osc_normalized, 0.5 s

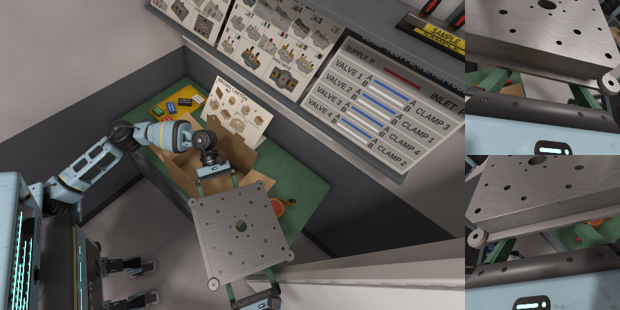R 574 -146 1300, 3 86 -51, 100 -4 -1, 110. L 573 99 1298, 5 -86 -51, -100 -5 -1, 110. Base. Camera 450 -123 2038, 25 43 -87, 94 -33 11

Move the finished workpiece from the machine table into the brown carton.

[0.000, 0.000, 0.000, 0.000, 0.000, 0.000, -1.00, 0.000, 0.000, 0.000, 0.000, 0.000, 0.000, -1.00, 0.000, 0.000, 0.033]
